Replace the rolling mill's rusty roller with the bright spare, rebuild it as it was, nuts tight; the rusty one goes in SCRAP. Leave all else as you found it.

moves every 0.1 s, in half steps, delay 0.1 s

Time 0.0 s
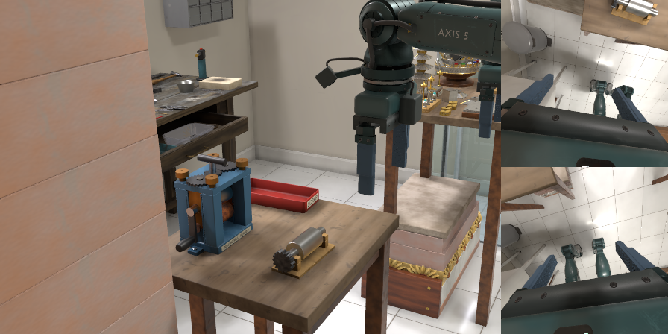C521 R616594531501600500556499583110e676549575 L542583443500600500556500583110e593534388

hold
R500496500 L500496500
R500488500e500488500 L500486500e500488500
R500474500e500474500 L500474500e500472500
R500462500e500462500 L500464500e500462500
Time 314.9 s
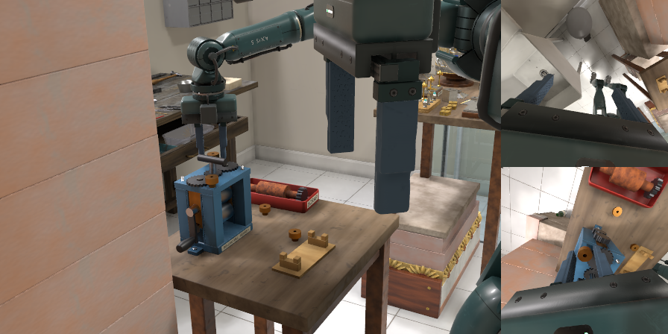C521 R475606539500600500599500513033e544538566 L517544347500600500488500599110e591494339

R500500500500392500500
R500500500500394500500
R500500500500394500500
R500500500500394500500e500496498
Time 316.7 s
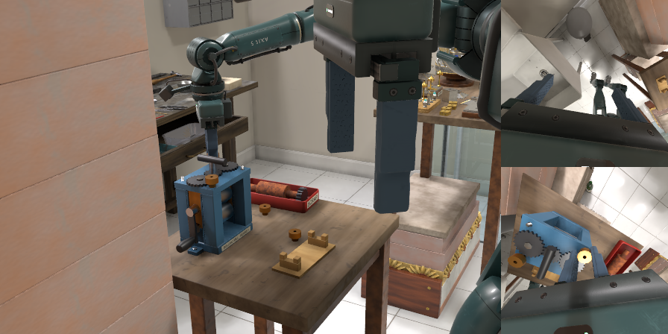C521 R475606539500600500486500599024e544540566 L517544348500600500488500599110e591494339

R500500498500598500500
R500500498500606500500e498494498 Le500502500
R500500498500606500500
R501500496500608500500
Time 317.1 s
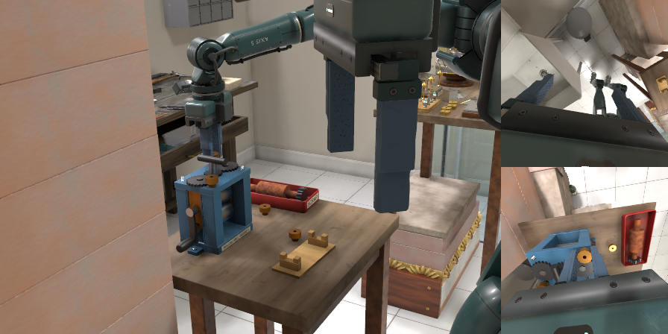C521 R475606539500600500554500584024e544539566 L517544348500600500488500599110e591494339

R501500496500610500500
R499500496500608500500
R499500496500608500500e497492495
R499500496500608500500
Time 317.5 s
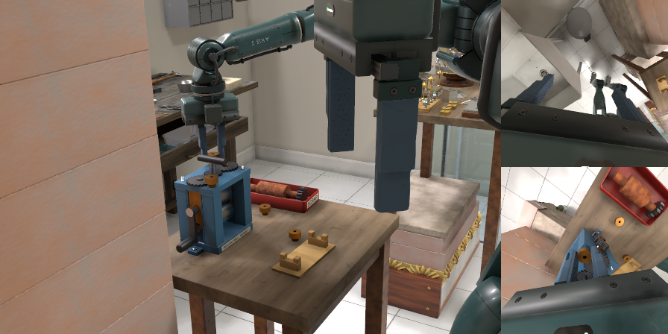C521 R475606540500600500596500527024e544539566 L517544348500600500488500599110e591494339

R497500495498608500500
R497500495498608500500
R497500495500608500500
R495500495500606500500
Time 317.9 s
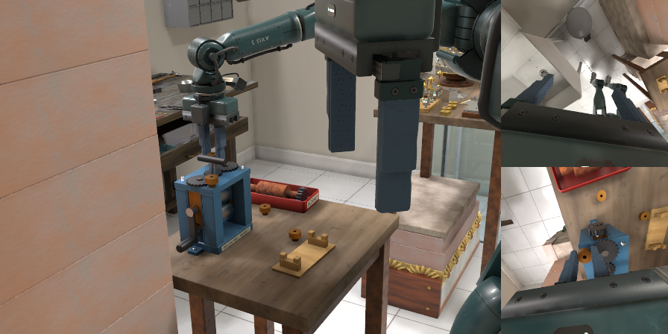C521 R475606540501600501579500439024e544538566 L517544348500600500488500599110e591494339

R495500495500608502500
R495500495500610502500e500492498
R494500497500608502500
R494500497500608502500
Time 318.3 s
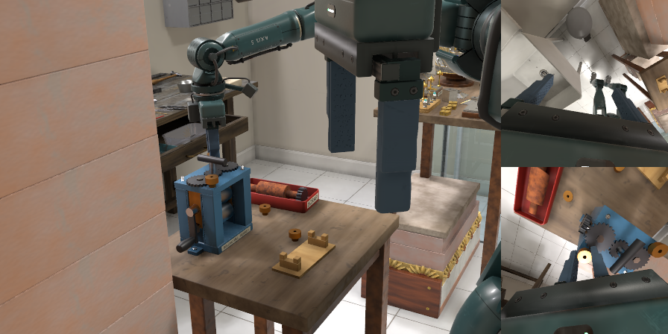C521 R476606539501600500509500400024e544538566 L517544348500600500488500599110e591494339

R494500497500610502500
R494500499500606502500
R494500499502608502500
R494500499502610502500
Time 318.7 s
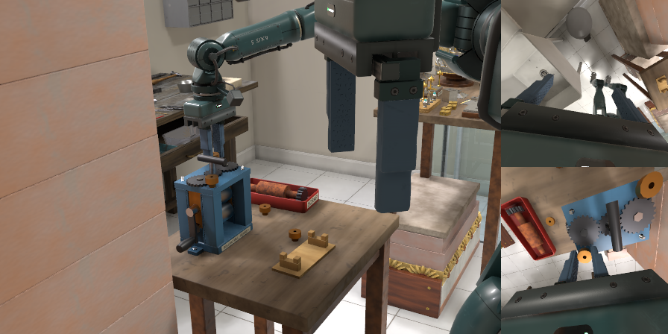C521 R476606539501600500442500419024e544538566 L517544348500600500488500599110e591494339

R494500499500608502500e498492498
R496500501500608502500
R496500501500608500500
R496500501500608500500
